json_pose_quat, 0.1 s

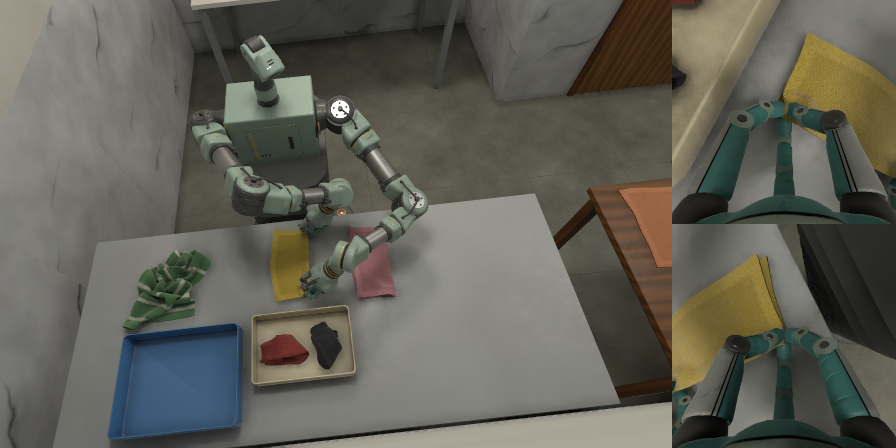R 301 62 828, 0 -54 -84, -50 73 -47, 1, tips 0 -8 146, 7 4 148, -8 5 146. L 532 62 826, 8 -54 -84, -49 -75 43, 4, tips 0 12 147, 9 -1 146, -8 -4 145. Base. Camera 953 177 2029, -48 -1 -88, 9 99 -5
{"right": {"position": [0.301, 0.062, 0.828], "rotation": [0.073, 0.248, -0.927, 0.272], "gripper": 0.001, "thumb": [0.000, -0.008, 0.146], "index": [0.007, 0.004, 0.148], "middle": [-0.008, 0.005, 0.146]}, "left": {"position": [0.532, 0.062, 0.826], "rotation": [0.261, 0.930, -0.235, 0.111], "gripper": 0.004, "thumb": [0.000, 0.012, 0.147], "index": [0.009, -0.001, 0.146], "middle": [-0.008, -0.004, 0.145]}, "base": [0.000, 0.000, 0.000]}

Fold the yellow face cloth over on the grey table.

{"right": {"gripper": 0.028, "thumb": [0.000, 0.014, 0.132], "index": [-0.022, -0.014, 0.122], "middle": [0.018, -0.010, 0.124]}, "left": {"rotation": [0.256, 0.931, -0.235, 0.110], "gripper": 0.025, "thumb": [0.000, -0.012, 0.131], "index": [-0.021, 0.012, 0.122], "middle": [0.018, 0.010, 0.124]}}
